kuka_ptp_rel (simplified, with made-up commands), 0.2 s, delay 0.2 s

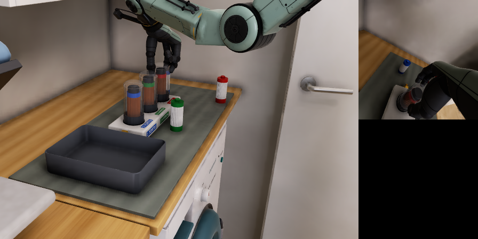R joints 1 39 62 -37 -95 79, 742 -128 149, 1 0 -100, 10 -100 0, 63, tips 19 15 149, 31 97 150, 8 97 150, -13 48 80. Torso joints 825. Camera -35 692 474, 59 -70 -41, -75 -66 4

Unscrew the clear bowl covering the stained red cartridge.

PTP_REL {A1 -0.02, A2 0.24, A3 -0.56, A4 -0.03, A5 0.09, A6 0.40}
GRIP(62.9)
